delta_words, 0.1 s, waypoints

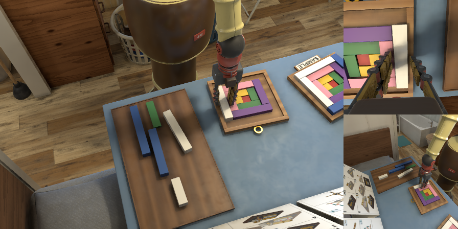R 131 996 713, 0 100 0, -98 0 -21, 40. Camera 1046, -5 84 55, 100 6 0

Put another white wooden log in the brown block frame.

R up 15 tipaway 0
